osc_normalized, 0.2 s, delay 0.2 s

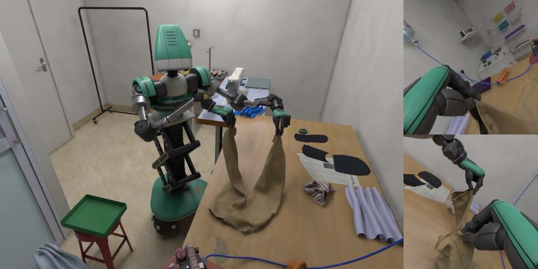R 528 73 1103, 29 24 -93, 74 56 38, 0, tips 14 40 126, 23 51 126, 7 52 127, -10 43 56, -22 42 51. L 727 222 1098, 48 -34 -81, -67 46 -59, 0, tips 15 -42 125, 26 -48 125, 6 -49 126, -11 -43 56, -22 -41 51. Base. Camera 1410 -700 1731, -72 48 -51, 56 83 -1

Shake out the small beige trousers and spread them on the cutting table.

[-0.072, 0.096, -0.086, -0.008, 0.009, 0.036, 1.00, 0.000, 0.000, 0.000, 0.000, 0.000, 0.000, 0.000, 0.000, 0.000, 0.000, 0.000, 0.000, 0.000, 0.000, 0.000, -0.076, 0.100, -0.086, 0.002, 0.012, 0.001, 1.00, 0.000, 0.000, 0.000, 0.000, 0.000, 0.000, 0.000, 0.000, 0.000, 0.000, 0.000, 0.000, 0.000, 0.000, 0.000, 0.000, 0.000, 0.000]
